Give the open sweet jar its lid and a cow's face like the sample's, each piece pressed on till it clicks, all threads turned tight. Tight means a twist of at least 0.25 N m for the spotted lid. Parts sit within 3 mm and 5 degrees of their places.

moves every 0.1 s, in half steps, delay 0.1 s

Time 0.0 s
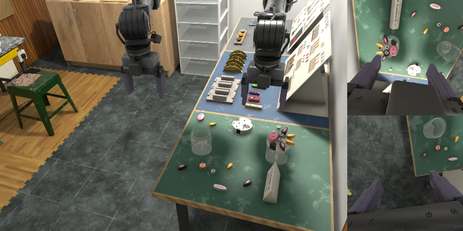C537 R469631451500600500594500465094e470586541 L554641438500600500406500535094e583593524

hold
B501497504
B505489515
B510479529
B515469543
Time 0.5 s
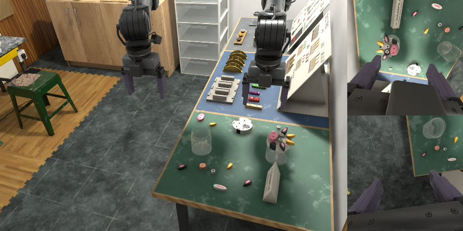C537 R470632449500600500595500468094e468586539 L555641439500600500405500532094e582593525

B520461554
B523455562
B525451568
B526450571
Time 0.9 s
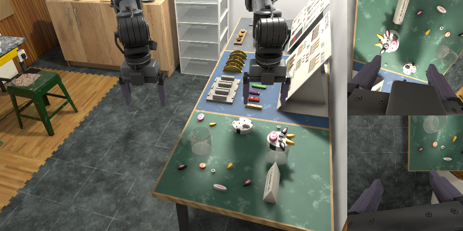C537 R470631437500600500599500485094e454586527 L556641442500600500401500515094e569593531

B527450570
B525453566
B522458559
B518465550
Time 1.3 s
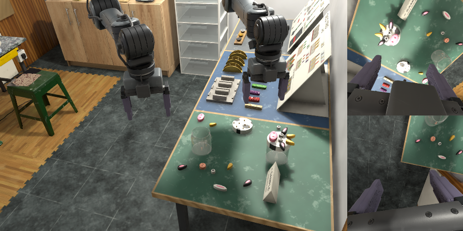C537 R474631422500600500600500506094e439586507 L556641445500600500400500494094e550593535

B513473538
B508483524
B503493510
hold
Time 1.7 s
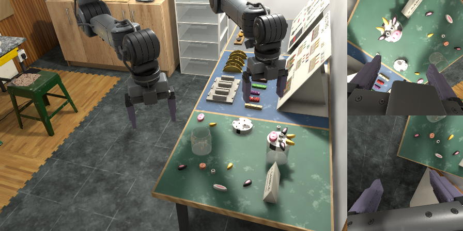C537 R477631416500600500599500517094e433586494 L557641447500600500401500483094e539593536

hold
hold
hold
hold
R503506509494482496500 L499502504500492500500
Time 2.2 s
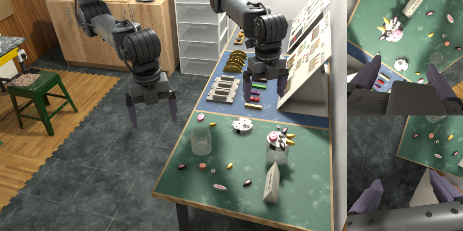C537 R477631416500600500599500517094e433586494 L557641448500600500401500484094e539593536

R509512520488460491500 L498504511500484500500
R514518533480440492500 L497508520500476500500
R518522538473424490500 L497508522500468500500
R519524542468416492500 L495510527500460500500
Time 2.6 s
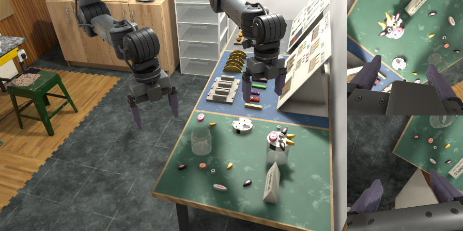C537 R479634420506599492590498544094e430589502 L557642450500600500404500472094e539593539

R519522542465416495500 L494514530500454500500
R519522542461418499500 L494514532500450500500
R521522541456418503500 L494514532500448500500
R521520541453420506500 L493514534500450500500
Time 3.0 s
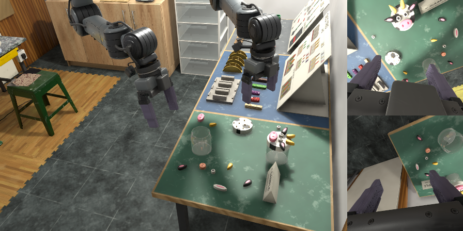C537 R483639429521594474546515588094e417593514 L556645456500600500419500441094e540593545

R521520541453422510500e366466443 L492512532500450500500
R519522542450426513500e390456433 L496512531500452500500
R517522543446430517500e421456437 L496514531500452500500
R515520543443434520500e454464446 L494514532500452500500
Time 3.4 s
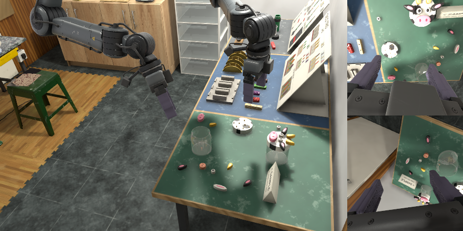C537 R489643439535583457487550586094e389586503 L554648464500600500448500415094e540593552

R515520542440436523500e481476458 L495514534500450500500
R516520541437438526500e503492471 L495514534500450500500
R518518545435442531500 L495512534500450500500
R518518545432446535500 L495512534502450499500
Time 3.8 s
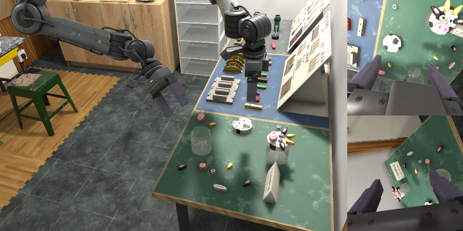C537 R492648449547567443443572538094e384581494 L553651471500600500484500401094e539592558

R518518547430450535500 L494514532500450500500
R518518545428456538500 L494514532500452500500
R516518545427460540500 L494512532500456500500
R518516545425466541500 L499510526500462500500
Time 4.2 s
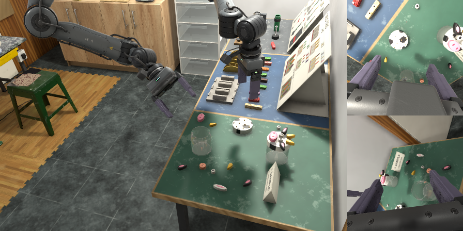C537 R496652459556548432421556475094e392584494 L551654478500600500523500403094e537591563

R515514543429472540500 L497508520500468500500
R512512534445480532500 L496506514500476500500
R508508523463488521500 L497506510500484500500
R503504509481494511500 L499502503500492500500
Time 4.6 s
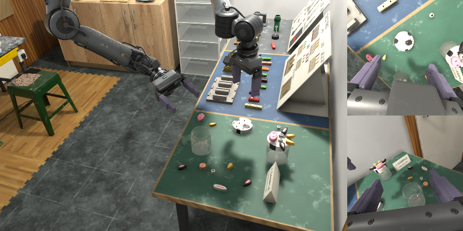C537 R499655468561527426422510439094e404589501 L551656483500600500547500412094e534590566

R501502504493498505500 L501500502
L500500500
hold
hold
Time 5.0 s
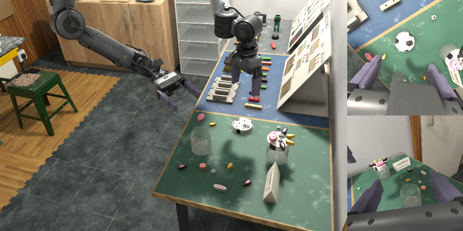C537 R500656470562524425423500436094e406590503 L551656484500600500550500413094e533590567

R499506498e503506497 L500506500e504506499
R499520498e503518497 L500520500e504520499
R500534500e501534497 L499534498e504534499
R501544502e503542501 L500544500e499542498
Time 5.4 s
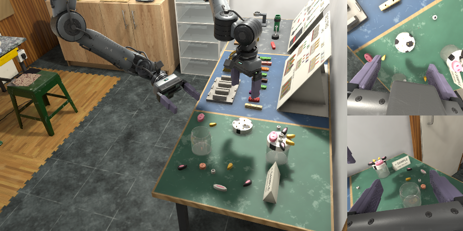C537 R500659470562524425423500436094e407592503 L551659484500600500550500413094e533592566

R500552500e506544506 L500552500e489542498
R500550500e505542507 L500550500e489540498
R500542500e501540502 L500544500e500540500
R502542499e500540500 L502540499e502540499
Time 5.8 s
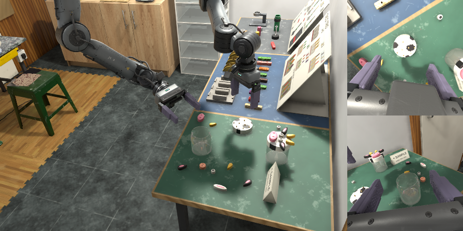C537 R500670470562524425423500436094e408602503 L550670484500600500550500413094e531602566

R502540499e500540500 L500538500e504540501
R500538500e499540498 L498538501e504540501
R498540501e499540498 L501540502e502540499
R500542500e500540500 L500542500e500540500
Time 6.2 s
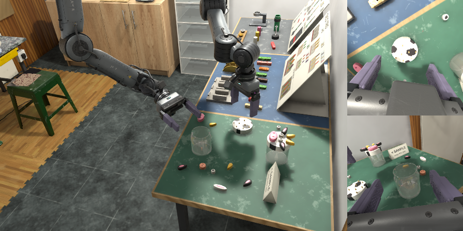C537 R500679470562524425423500436094e408611503 L551679484500600500550500413094e531611566

R500536500e497540497 L500536500e509540501
R500522500e493534492 L500524500e520538503
R500508500 Le514520504
hold
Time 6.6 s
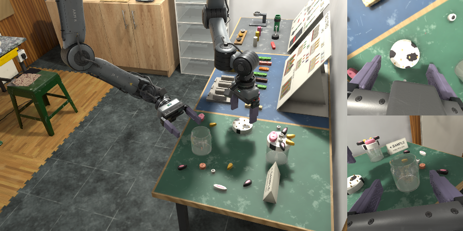C537 R500685470562524425423500436094e407620502 L550686484500600500550500413094e533620566

L500502500
hold
R500502500
R503504497 L502504499
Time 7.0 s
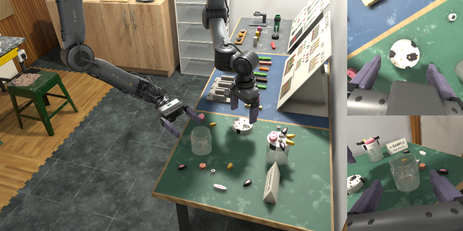C537 R500685470562524425423500436094e407620502 L550686484500600500550500413094e533620566

R517510481 L500520500
R530516464 L498538501502500499500
R536518458 L498546501
R536520458502500499500 L501544502
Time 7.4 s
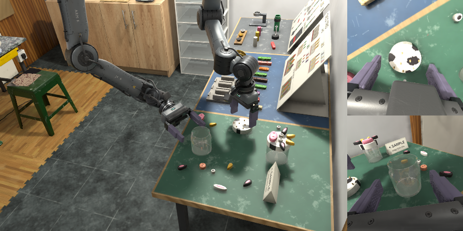C537 R504688464562524425423500436094e410620502 L550692484500600501550501413094e528620565

R532518463 L499542504
R525516468 L499536503e471496489
R516510480 L498520501e486496496
Le496498501
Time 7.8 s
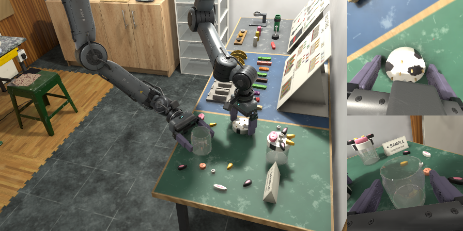C537 R511692456562524425423500436094e419620502 L550700484500600501550501413094e519620561

hold
hold
R498500501500500500495 L499500498500500500495
hold
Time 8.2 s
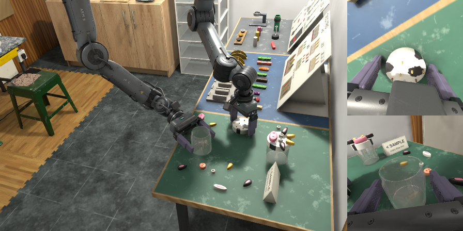C537 R511692456562524425423501436094e420620502 L550700484500600501550500413094e519619561

hold
hold
hold
R502500499500500500495 L500500500500500500495
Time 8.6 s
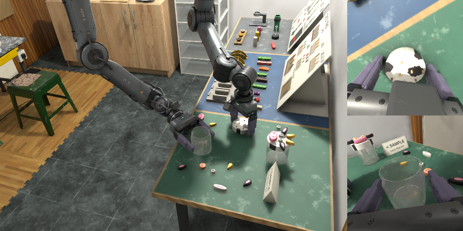C537 R511692456562524425423501436089e420620502 L550700484500600501550500413089e519619561

hold
R500500500500500500495 L500500500500500500495
hold
R500500500500500500495 L500500500500500500495
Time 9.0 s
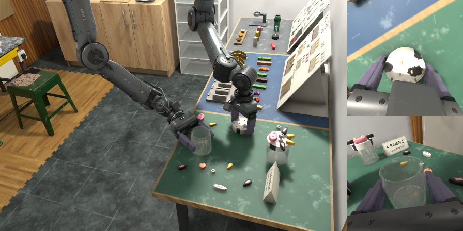C537 R511692456562524425423501436079e420620502 L550700484500600501550500413079e519619561

R500500500
R500500500500500500495 L500500500500500500495
hold
R500500500500500500495 L500500500500500500495
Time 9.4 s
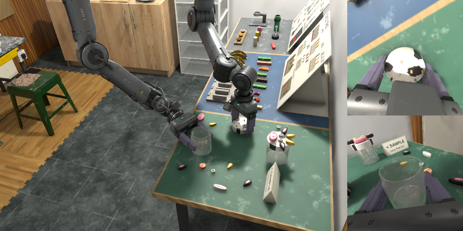C537 R511692456562524425423501436071e420620502 L550700484500600501550500413075e519619561

hold
hold
L500496500
L497476497500496500500
L491452493498486501500
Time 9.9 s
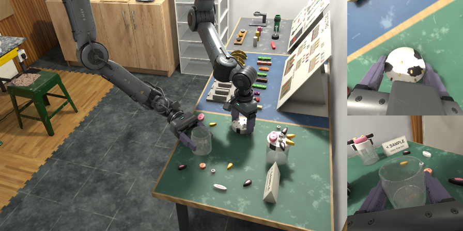C537 R511692456562524425423501436071e420620502 L550699484500600501550500413075e519619561

L474430481498464501500
L453416468500442500500
L442414461501430502500e676508453
L441422465501426502500e661492427
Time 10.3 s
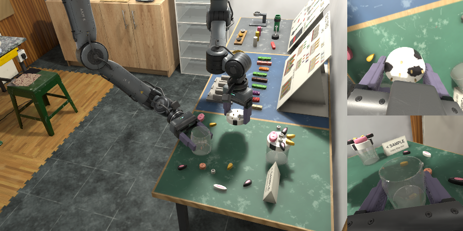C537 R511692457562524425423501436071e420620502 L542683479501600499575499434075e537621561

L429442461503424503500e605488408
L417466451503422503500e533496408
L406490444501420502500e470506428
L403512441500420500500e431510435
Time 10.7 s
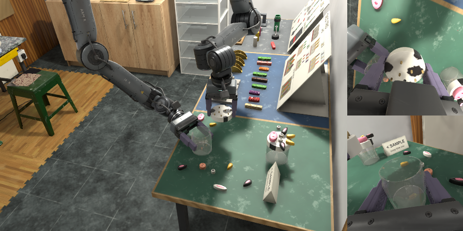C537 R511692456562524425423500436071e420620502 L526672469500600500599500488075e561620543

L417522451500434500500e427508443
L441518464498452501500
L467510480498472501500
L487504492500490500500
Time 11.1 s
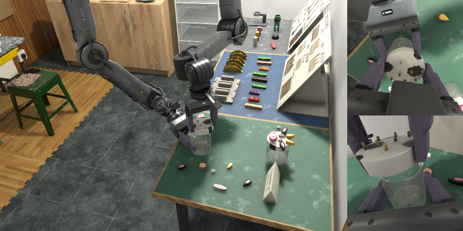C537 R511692456562524425423500436071e420620502 L510677460500600500595500532075e546622531

hold
hold
L500500500500500500507
L502508499
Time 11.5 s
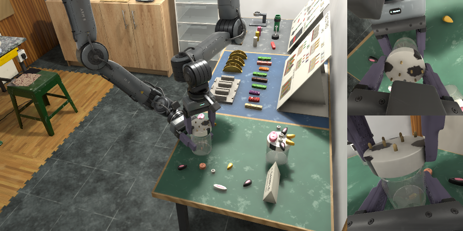C537 R511692456562524425423501436071e420620502 L509677459500600500594500534075e544622530

L502514499
L500518500500492500500
L500518500500484500500
L500516500500478500500
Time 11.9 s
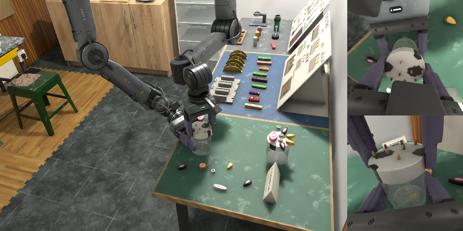C537 R511692456562524425423501436071e420620502 L509680459500600500592500539075e540622531

L500512500499476498500
L500508500499482498500
L500506500500490500500
hold
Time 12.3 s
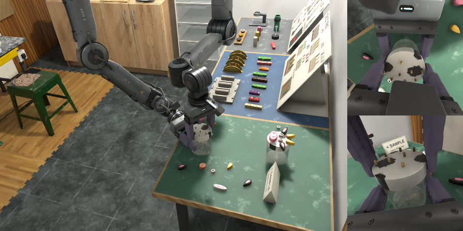C537 R511692456562524425423501436071e420620502 L509682459500600500586500552075e536622532

hold
L500504500500516500508
L500504500500534500500
L501504502500554500500
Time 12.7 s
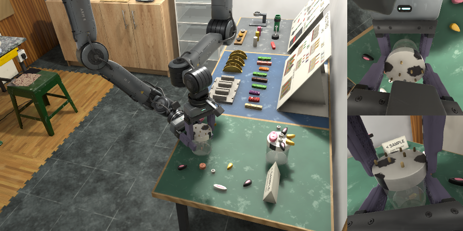C537 R511692456562524425423500436071e420620502 L509682459500600500589500545075e536622532

R500500500500500500500 L500504500500572500500
L500504500500588500500
L500504500500602500500
L500504500500608500500
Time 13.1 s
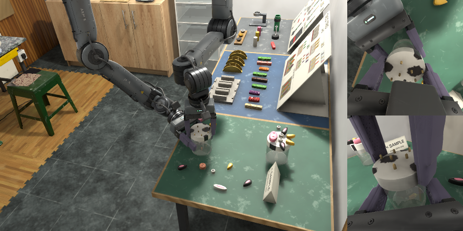C537 R511692456562524425423500437071e420620502 L509682459500600500599500489075e537623535

L501504502500608500500
L499504503500608500500
L499504503500608500500
L499504503500608500500
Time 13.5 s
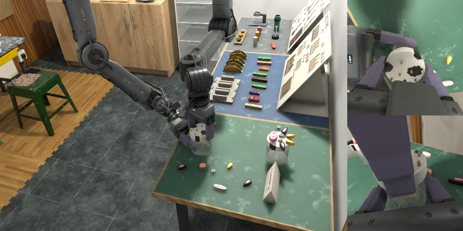C537 R511692456562524425423500437071e420620502 L509682459500600500560500420075e538623540

L499504503500608500500
L499504503500608500500
L499504503500608500500
L499504503500608500500
